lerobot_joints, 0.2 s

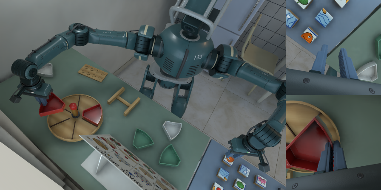R joints 115 69 -113 61 97 -95 -12, 463 -579 167, 0 0 -100, 5 -100 0, 4. L joints 113 49 -107 90 -75 91 -135, 500 277 180, 1 -1 -100, 11 -99 1, 24. Torso joints 323. Base. Camera 826 -151 870, -61 0 -79, -19 97 14
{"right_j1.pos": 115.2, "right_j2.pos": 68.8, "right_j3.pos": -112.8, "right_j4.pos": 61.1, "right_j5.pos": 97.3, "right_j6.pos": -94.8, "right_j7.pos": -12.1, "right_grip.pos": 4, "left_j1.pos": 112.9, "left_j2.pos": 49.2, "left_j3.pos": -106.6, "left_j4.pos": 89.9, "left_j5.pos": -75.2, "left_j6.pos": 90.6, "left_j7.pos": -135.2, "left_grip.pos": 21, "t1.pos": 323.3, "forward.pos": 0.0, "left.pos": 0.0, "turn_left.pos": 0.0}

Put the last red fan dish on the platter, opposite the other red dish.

{"right_j1.pos": 110.4, "right_j2.pos": 68.4, "right_j3.pos": -112.3, "right_j4.pos": 60.3, "right_j5.pos": 97.8, "right_j6.pos": -90.4, "right_j7.pos": -24.0, "right_grip.pos": 0, "left_j1.pos": 112.9, "left_j2.pos": 49.2, "left_j3.pos": -106.6, "left_j4.pos": 89.9, "left_j5.pos": -75.2, "left_j6.pos": 90.6, "left_j7.pos": -135.2, "left_grip.pos": 21, "t1.pos": 323.3, "forward.pos": 0.0, "left.pos": 0.0, "turn_left.pos": 0.0}
